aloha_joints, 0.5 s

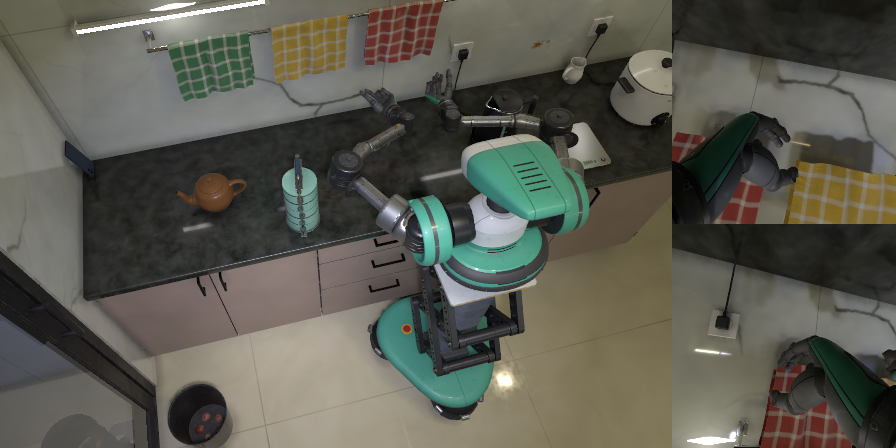R joints 91 29 -96 98 2 -75 -59, 657 -92 1161, 82 -35 44, 55 30 -78, 37, tips 15 21 124, 24 73 125, 6 73 125, -10 40 66, -21 39 59. L joints 100 37 -106 98 12 -71 -36, 671 195 1129, 75 61 24, -58 44 68, 39, tips 15 -20 124, 24 -74 125, 6 -74 125, -10 -40 66, -22 -39 60. Torso joints 297. Base. Camera -649 633 2518, 50 -12 -85, -25 -97 -1
[1.747, 0.641, -1.852, 1.702, 0.212, -1.241, -0.622, 0.41, 0.015, -0.020, 0.124, 0.024, -0.074, 0.125, 0.006, -0.074, 0.125, -0.010, -0.040, 0.066, -0.022, -0.039, 0.060, 1.597, 0.505, -1.671, 1.716, 0.029, -1.307, -1.023, 0.39, 0.015, 0.021, 0.124, 0.024, 0.073, 0.125, 0.006, 0.073, 0.125, -0.010, 0.040, 0.066, -0.021, 0.039, 0.059, 0.297, 0.000, 0.000, 0.000]

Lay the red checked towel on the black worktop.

[1.803, 0.609, -2.064, 1.729, -0.090, -1.185, -0.895, 0.41, 0.015, -0.019, 0.124, 0.024, -0.074, 0.125, 0.006, -0.074, 0.125, -0.010, -0.040, 0.065, -0.021, -0.039, 0.060, 1.613, 0.451, -1.821, 1.642, -0.138, -1.251, -1.166, 0.39, 0.015, 0.021, 0.124, 0.024, 0.073, 0.125, 0.006, 0.073, 0.125, -0.010, 0.040, 0.066, -0.021, 0.039, 0.059, 0.297, 0.000, 0.000, 0.000]
